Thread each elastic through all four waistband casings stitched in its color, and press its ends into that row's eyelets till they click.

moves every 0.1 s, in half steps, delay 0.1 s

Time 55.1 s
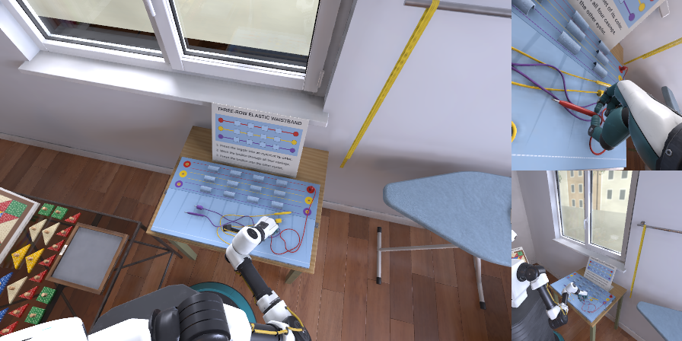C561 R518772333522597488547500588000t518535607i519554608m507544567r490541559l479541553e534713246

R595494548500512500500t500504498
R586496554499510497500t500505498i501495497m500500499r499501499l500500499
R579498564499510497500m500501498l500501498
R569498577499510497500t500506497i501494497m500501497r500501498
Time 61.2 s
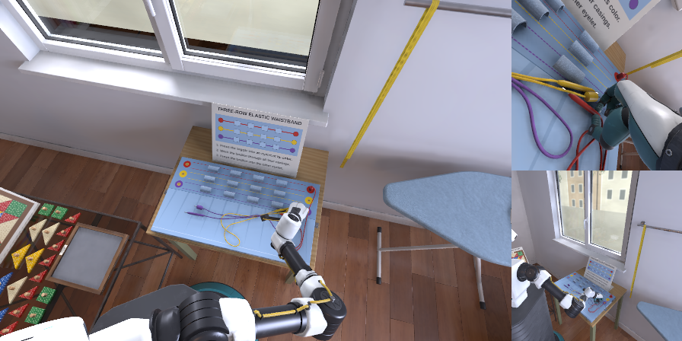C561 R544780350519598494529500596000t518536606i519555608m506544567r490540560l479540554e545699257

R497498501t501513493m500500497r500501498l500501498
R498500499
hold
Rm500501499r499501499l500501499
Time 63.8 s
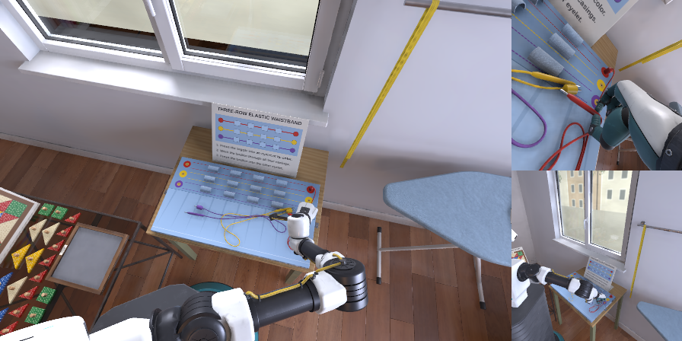C561 R552774348519598493532500595000t518536606i519555608m506545562r490543556l478542551e553670272

R520460542503522499500
R518462533504520498500e498502508
R509476517501512498500e500534479
R500484507500508500500e498554467
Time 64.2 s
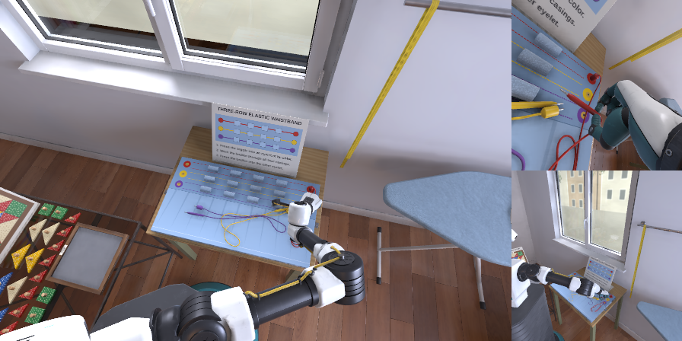C561 R556768356518598492545499589000t518536606i519555608m506545562r490543556l478542551e552671274

R496486507501510498500e492560470
R494488510501510498500
R489490512502510501500
R483490513503510499500
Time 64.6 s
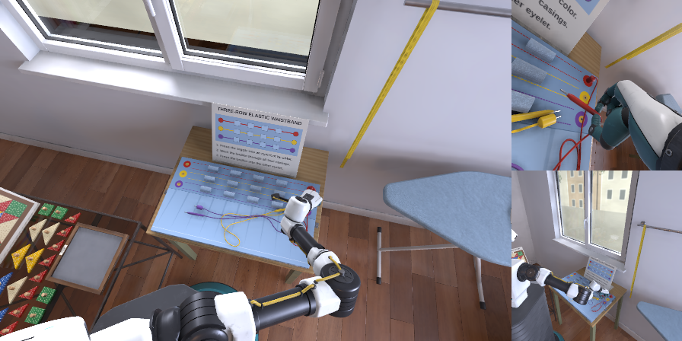C561 R555766358518598491551499586000t518536606i519555608m506545562r490543556l478542551e551680270

R481492512501508498500
R482496508
R485496505500502500500
R491496504
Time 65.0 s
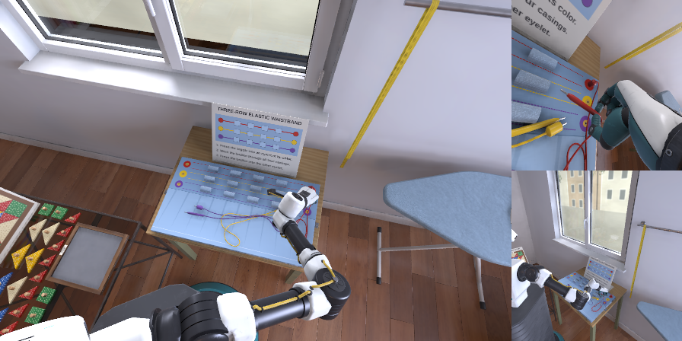C561 R552766360517598491554498584000t518536606i519555608m506545562r490543556l478542551e547691268

hold
hold
R498496499
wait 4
R499494497
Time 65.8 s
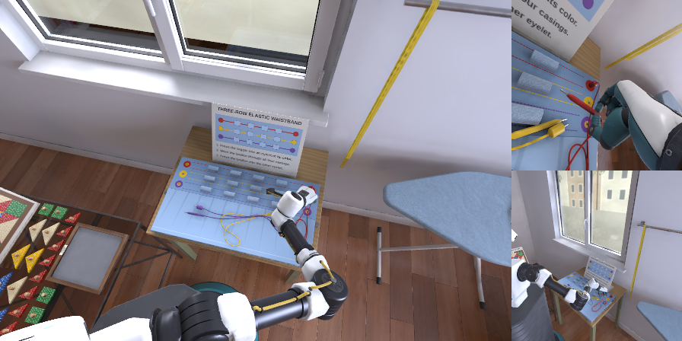C561 R551765361517598491555498584000t518536606i519555608m506545562r490543556l478542551e546693268

hold
hold
hold
R501502505501504498500
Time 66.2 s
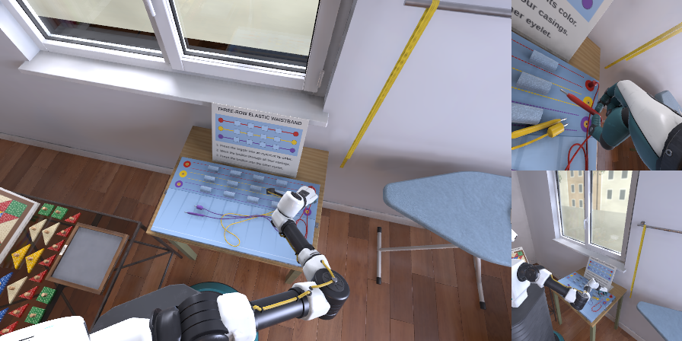C561 R551765361517598491555498584000t518536606i519555608m506545562r490543556l478542551e546692268

R505508515499506497500
R509516528498506496500
R512524539499506495500
R515530546499504495500
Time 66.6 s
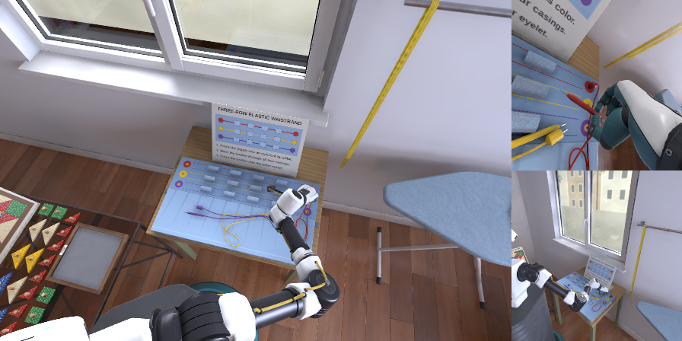C561 R553767364518598490558498582000t518536606i519555608m506545562r490543556l478542551e540702270

R518532549499500495500t501513494i503487491
R517526547498494496500
R515520539499490497500
R511512525499492497500
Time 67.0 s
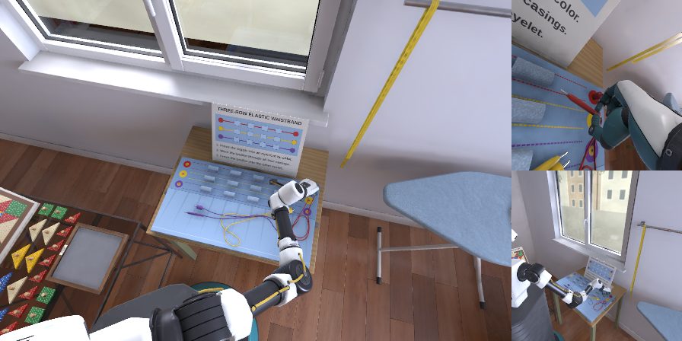C561 R557774374521597487558498582000t518536606i519555608m506545562r490543556l478542551e526714280

R506506513501494498500
R504500505
R503500499501500498500
hold
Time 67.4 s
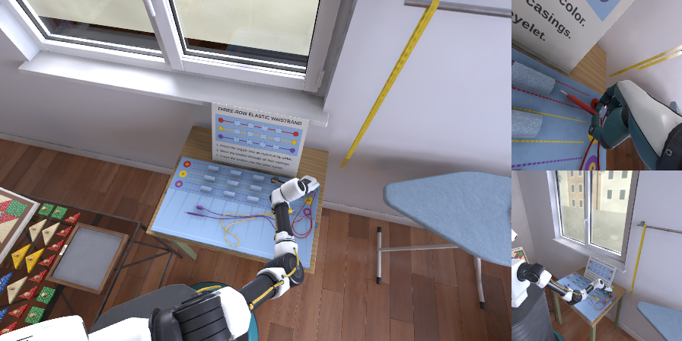C561 R558776378522597489553498585000t518536606i519554608m506545562r490543556l478542551e522714284

hold
R498504503499492502500
R492508509500484504500
R486508513501484505500
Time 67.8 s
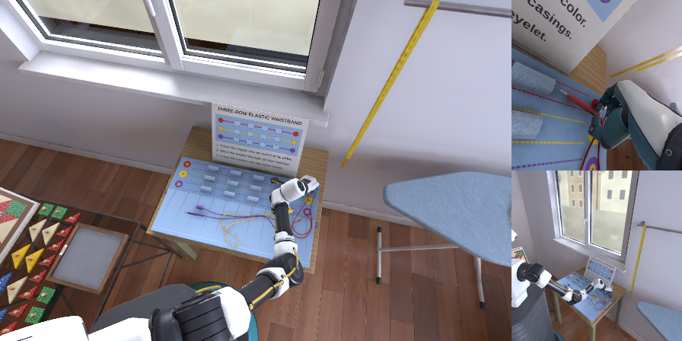C561 R558777379523597489550498587000t518536606i519555608m506545562r490543556l478542551e521715285

R477502517501486505500
R466500522501482505500
R460502525502480508500
R455502522502480508500
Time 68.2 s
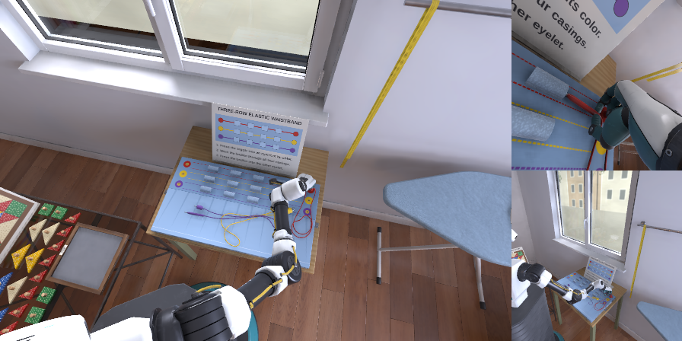C561 R554779383520598492540499592000t518536606i519555608m506545562r490543556l478542551e519715286

R455502518501482505500
R454502515501484505500
R457502514501484505500t500509495i502489493
R473500507t500503499i501496498
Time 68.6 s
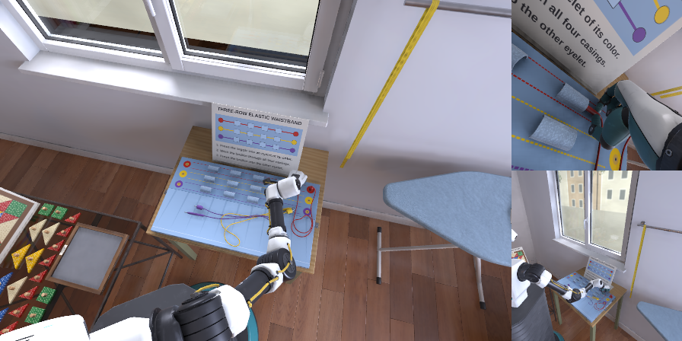C561 R544780388516599496527500596000t518536606i519555608m506545562r490543556l478542551e516716289

R488498500t500499500i499501500
R499496497t500496501i498503500
R502496497498500499500t501495501i499505500
R505494496498500492500t501493500i499509499m500499505r500498503l501498503
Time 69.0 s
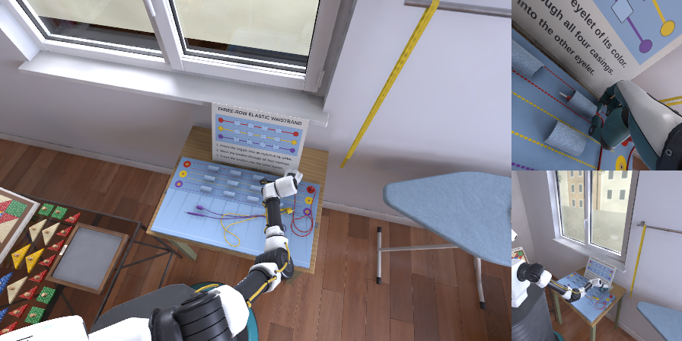C561 R540780390515599497523500597001t517534606i519556608m506545562r490543556l478542551e515717289

R509494496498500487500t500497500m500498507r500497504l500499503
R520496493498500487500i499504500m500499508r500498507l500499504
R528498491498500487500t499505500i500496501m500500508r500499507l501498506
R521500491498500492500t500505500
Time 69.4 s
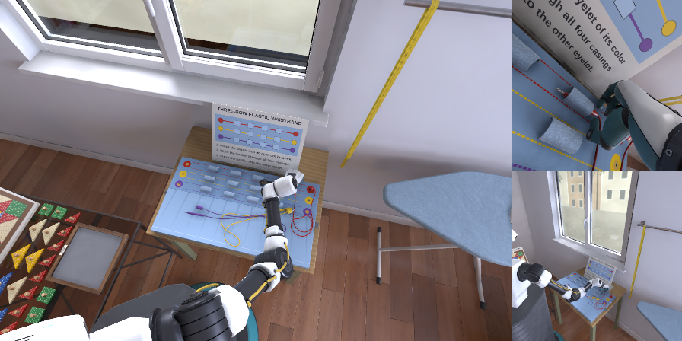C561 R543780389521598495523500597010t518529607i518564607m506543569r490540561l478541554e514717289

R507504495i501495500r500500503
R500502496t500502500i500495500l500500501
R498500496i500496501
Rt500502500i500496501
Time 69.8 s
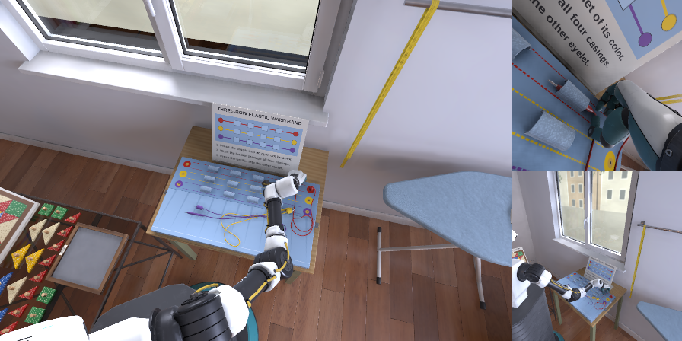C561 R546780388525597494523500597002t517534607i518558607m506544574r490540566l479539559e514717290

R498504496t500503500i500496501
R489502498t500503500i500495500
R478502499t500503500
R471502502t500504500i500496500
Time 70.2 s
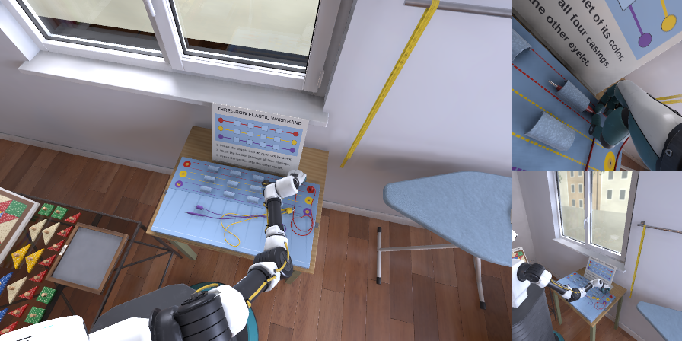C561 R546780389525597494523500597000t517537607i519552607m507544574r490540566l479539559e514717290

R473502503t500496499i499509500
R481500501t500491500i498515500
R489498498t500489500i498516499
R497494498t500494500i498512500
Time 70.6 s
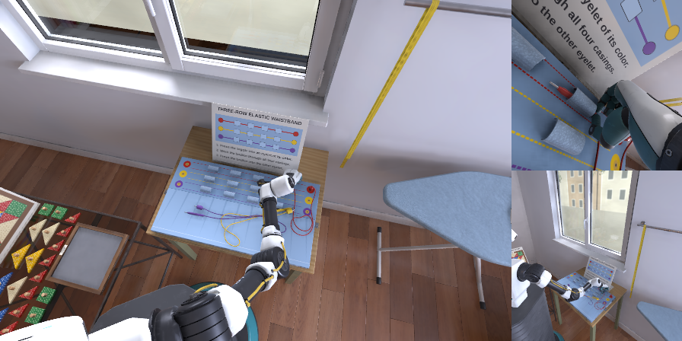C561 R541780389525597494523500597006t517532606i518562607m507544575r490540566l479539559e512718290

R501494498t500499500i499507500
R504492498t500504499i500498500m500500499r500500499
R505494496t501509497i502489498m500500497r500500497l500501498
Rt500501500i500497501m500499500r500500501l501500500
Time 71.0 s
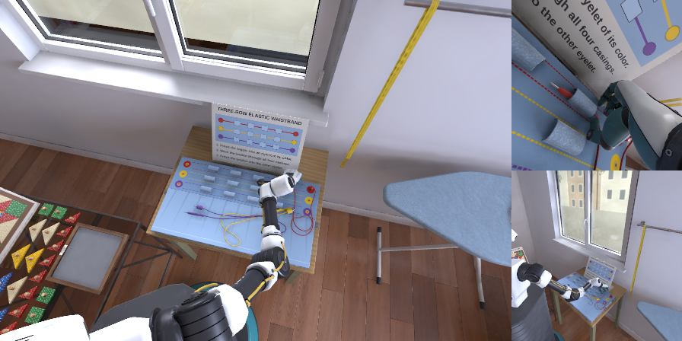C561 R542780389525597494523500597012t517530606i517570607m506544574r490540566l479539559e512718290

Ri500501501m500500501r500500501l500500501
Rt500502499i500498499m500500499r500500499l500500499
Rt500498501i500498501m500500501r500500501l500500501
R498492499t501501499i501495499m500500499r500500499l501500500
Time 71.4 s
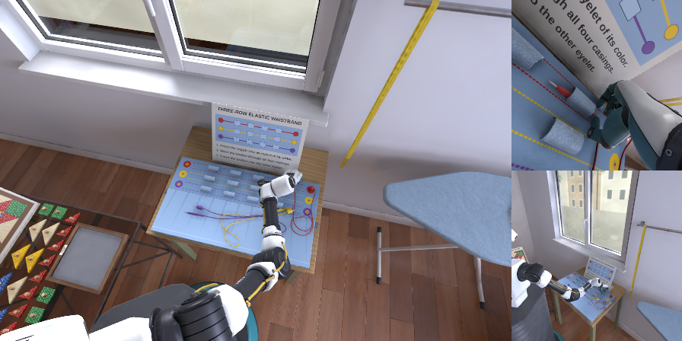C561 R542780389525597494523500597005t517534605i518563607m507544573r490540565l479539559e512718290

R499472497t500497501i500501501m500500501r500500501l500500501
R494454499t500498501
R464458502
R432474509501500503500
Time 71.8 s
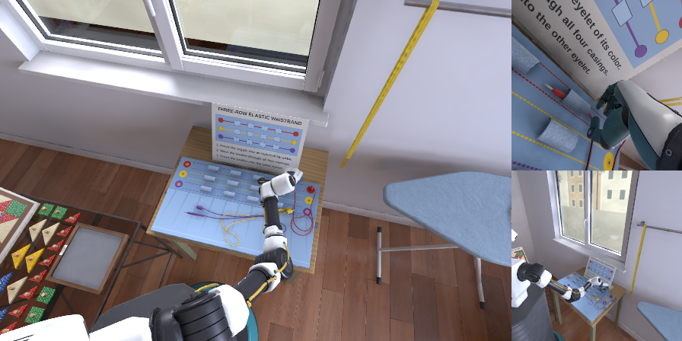C561 R541774389525597494523500597007t518531606i518563608m507543574r490540566l478539560e515717289

R414492513501500505500
R417506512501500505500
R449524505
R482536499t500505500i500495500
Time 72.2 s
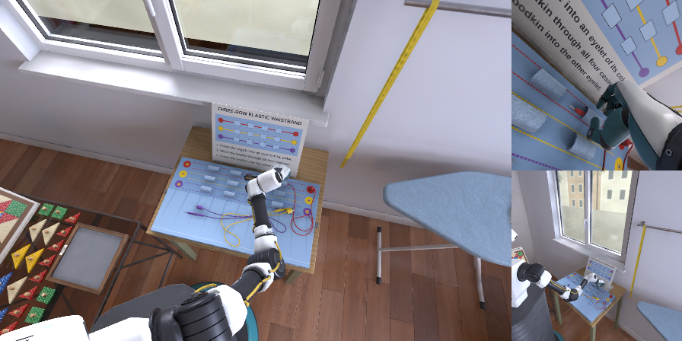C561 R526774392522597495523500597008t518531607i518564608m507544574r490540566l478539560e507721290

R502532497
R502518497i501495500
R498504499i501496500
R499496497i500497500
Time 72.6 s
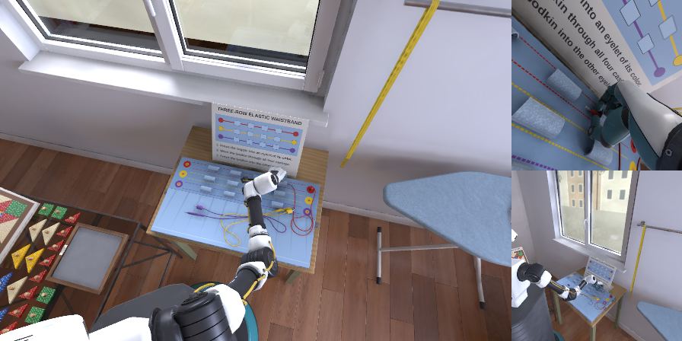C561 R524780392522597495523500597001t518535607i518559608m507544574r490540566l478539560e503722291

R499498497t500497500i500499500
R498500499t500500498i500498498m500500499r500500499l501500499
R484498504501500503500t501504497i501496498m500500497r500500497l501500497
R471498511i501496498
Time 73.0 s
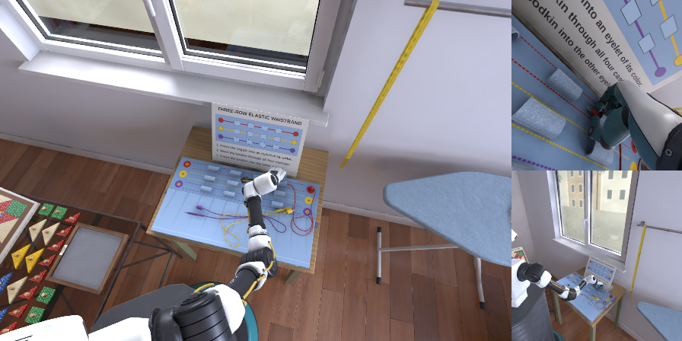C561 R524781392522598495523500597001t518534606i519556607m507544573r490540565l479539559e502722291

R464496514t500504499i501496499m500500497r500500497l501500497
R463496511501500503500t500503499
R475494507t500501500i500499500m500500501r500500501l500500501
R493494500t500499500i500501500
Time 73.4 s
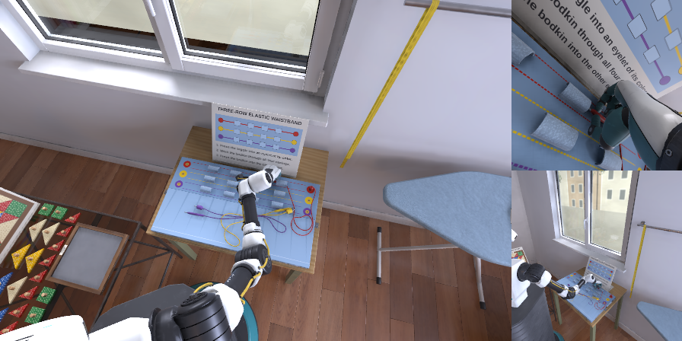C561 R516780395519598496523500597000t518535606i519556607m507544570r490540562l479539556e498722294

R504492498t500496501i499504500
R512490495t500495500i499505499
R531492490499500497500t500497500i499505500
R547496486499500495500t499505500i500497501m500500503r500500502l500500502
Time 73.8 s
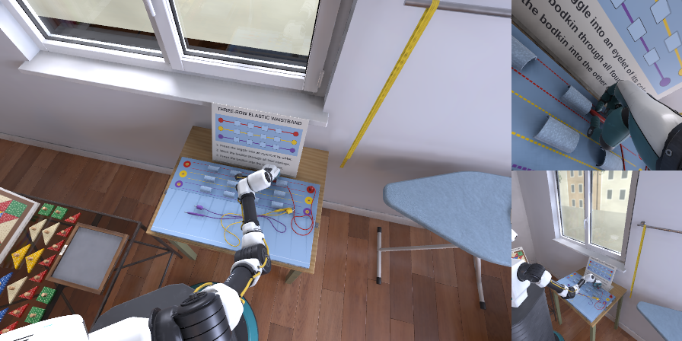C561 R517780395519598496523500597005t518532606i518559607m507544572r490540564l479539557e499722293

R537500489t499505500i500496501
R513500494
R501500498t500503500i500498500
R497500498
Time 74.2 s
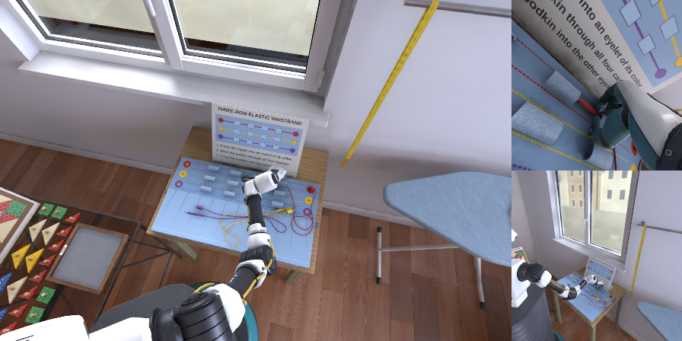C561 R524780393521598495523500597001t517535606i518557608m507543574r490540566l479539559e503721292

R483500502t500498500
R469498505501500503500t500500498i500497498m500500498r500500499l500500499
R461498508t501503497i501495497m500500497r500500497l500500497
R462498506501500503500t501504498i501496498r500500498l501500498
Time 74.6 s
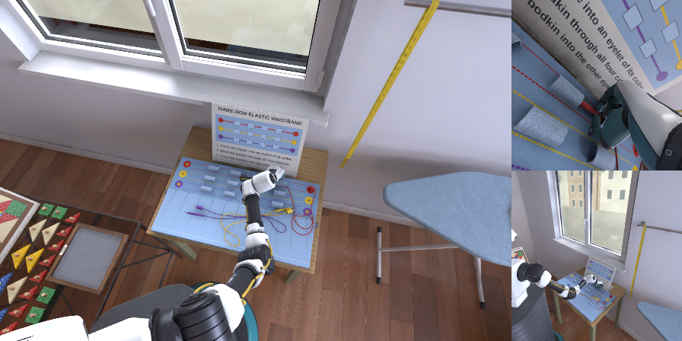C561 R521780394521598495523500597000t517534606i519556608m507543574r490540566l479539559e501722293

R476496502t500501500i500499500m500500501r500500501l500500501
R491492499t500498501i500502501m500500502
R502492497t499496501i499504500m500500502
R510492494t499494502i499505500
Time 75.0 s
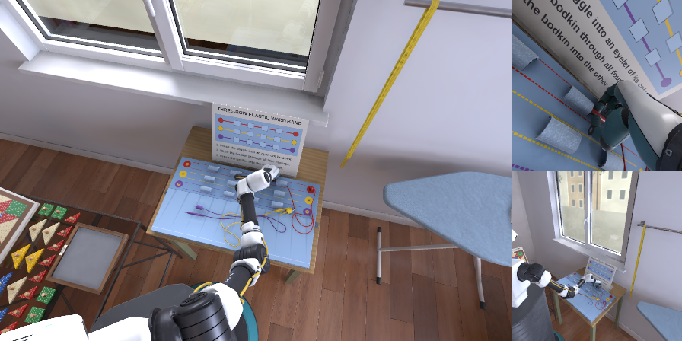C561 R516780395520598495523500597001t518534606i519557608m507543573r490540565l478539559e498722294

R531494490499500497500t500498500i499506500
R549496487500500496500t501505500i501495500m499500500r500500501
R538500490t501506499i501495500
R513502494
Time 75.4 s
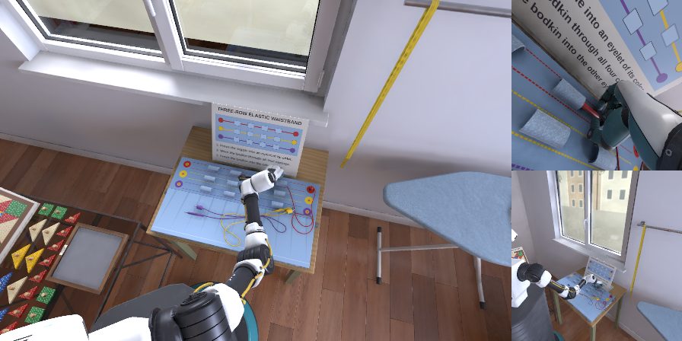C561 R522780394521598495523500597006t517532607i518561608m507543574r490540566l478539559e502722293

Rt500503500i500495500
R498496496
R499498497i500495500
R497500498t499503500i500499500
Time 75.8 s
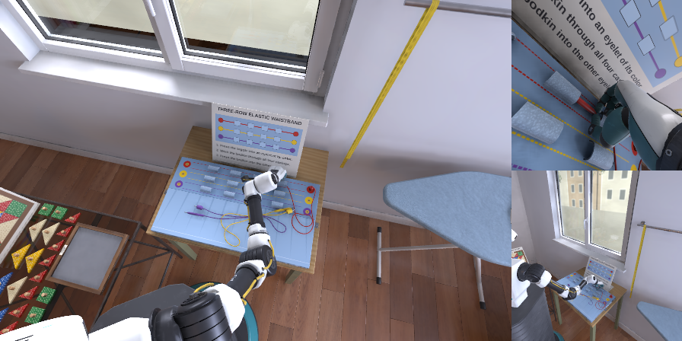C561 R524780393521598495523500597000t518537607i519553608m506543574r490540566l478539559e503721292

R480500502499500502500t499500500i500501500
R459498507t500501499i501497499r500500499
R448498509501500503500t501503497i501494497m500500498r500500498l501500498
R450498510501500503500t501505497i501494497
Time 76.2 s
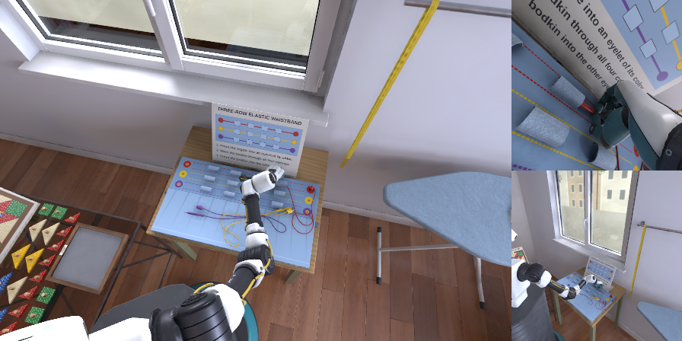C561 R520780394521598495523500597000t517537607i519553608m506543574r490540566l478539559e500722293

R469496505501500503500t500502498i500499498
R488494500t500497500i499507500m500500501r500500501l500500501
R499492497t500493501i499512501m500500502l500500502
R502490497t500493501i499511501
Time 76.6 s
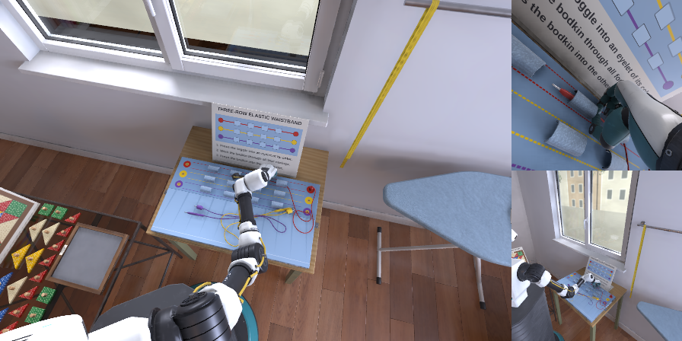C561 R513780396519598495523500597000t518537605i519553607m506543572r490540564l479539558e496723294

R504492498i499506501
R505494499r500500501
hold
hold
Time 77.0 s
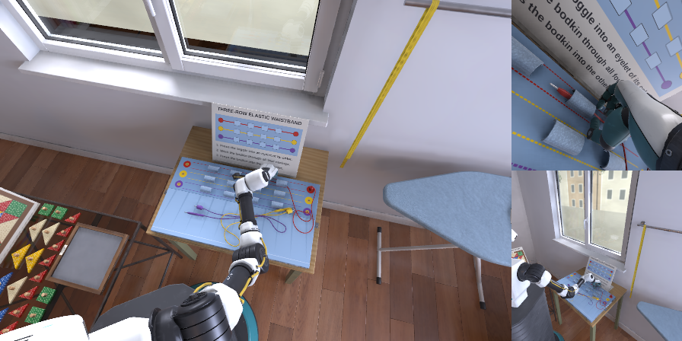C561 R515780396519598496523500597008t518530606i518564608m506543574r490540566l479539559e497722294

hold
R500474496
R495456497
R466460503
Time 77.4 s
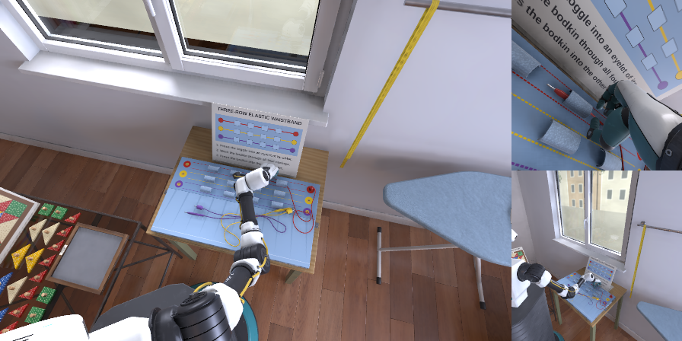C561 R515777396519598496523500597008t518530606i518564608m506543574r490540566l479539559e498722294

R432476509500500504500
R414492513501500505500
R419506513501500505500
R453524505
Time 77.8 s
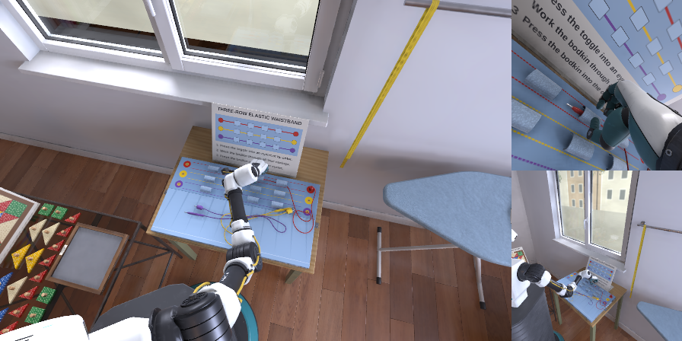C561 R500773398516599496523500597008t518530606i518564608m506543574r490540566l479539559e491723295

R487536499t500505500i501495500
R502530497
R502516497i501495500
Rt500502500i500496500
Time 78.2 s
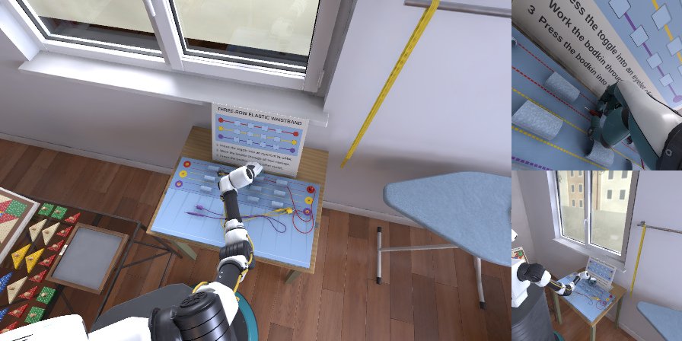C561 R497780399515599496523500597002t518534606i519559608m506543574r490540566l479539559e486724297

hold
Rt500502500i500499500
R497500498t500499499i500498499r500500499
R485500503t500501498i500496498m500500498r500501498l500500499
R470498508501500503500t500504497i501494497m500500497r500500497l500500497
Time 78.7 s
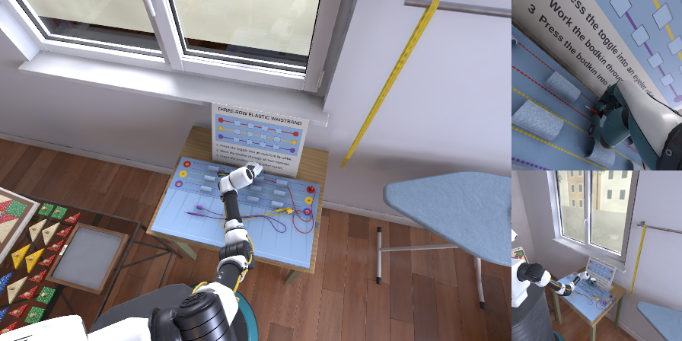C561 R497780399515599496523500597000t518535607i519557608m506543574r490540566l479539559e486724297

R462498510m500500497r500500497l501500497
R462496510501500503500t500503499i500497499l501500499
R476494505t500501500i500499500m500500501r500500501l500500501
Rt500498500i500501500m500500502
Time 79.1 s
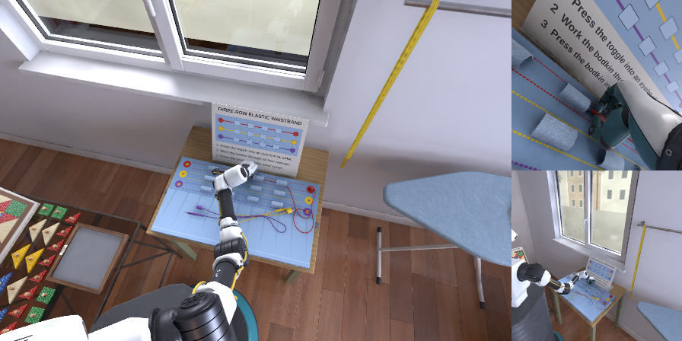C561 R489781401513599497523500597000t518535605i519556607m506543570r491540563l479539557e480722299

R502492497t500496501i500503500l500500502
R510490494t500495500i499505499l500500501
R533492491501500498500t500497500i499506500r500500501
R549496487500500496500t500505501i500498501m500500502r500500502l500500501
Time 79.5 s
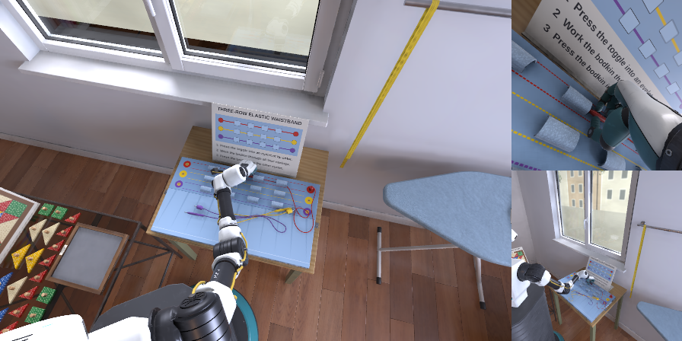C561 R490780401513599497523500597005t518531606i519558607m506543572r491540564l479539558e481723299

R537500489t500504501
R512500495t500504500
R499500497t500503500
R497500498
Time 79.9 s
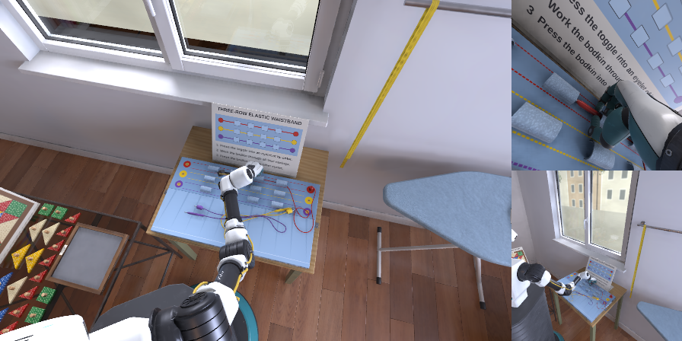C561 R497780400515599497523500597001t518534607i519557608m506543574r491540566l479539559e486723297

R483500502t500499499i500498499
R469498505501500503500t500501498i501496498m500500498r499501498l500500498
R459498507t501504497i501494497m500500497r500500497l501500497
R462498506501500503500t501504498i501496498m500500498r500500498l501500498
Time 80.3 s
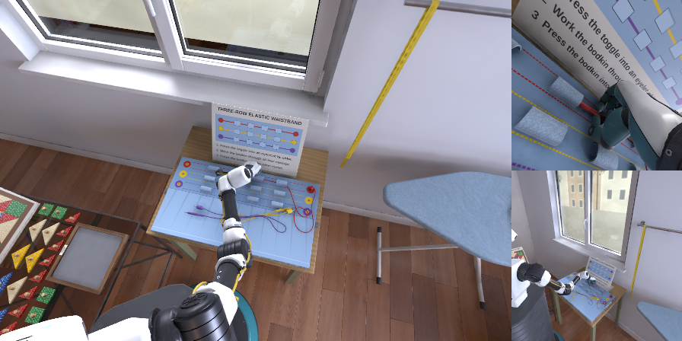C561 R494781400514599497523500597000t518534606i519556607m506543574r490540566l479539559e483723298

R476496502t500501500i500499500m500500501r500500501l500500501
R494494499t500498501i500502501m500500502r500500502
R504492498t499496501i499504500m500500502r500500502
R512490495t499495502i499505500l500500501
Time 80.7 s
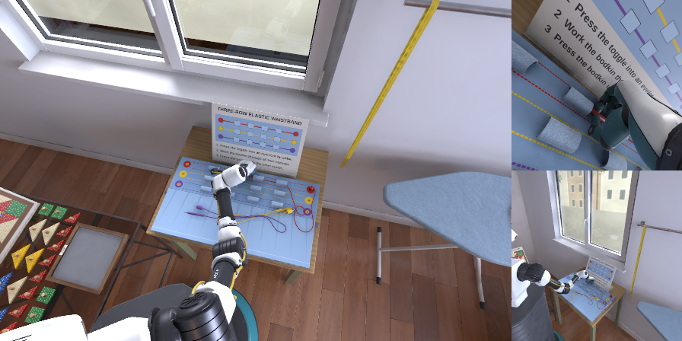C561 R489780401513599497523500597001t518534606i519557608m506543573r490540565l479539558e481723299

R531492490499500497500t500497500i499506500
R547496486499500495500t500505499i500495500
R537502489t500506499i500495500
R513504494i501495500
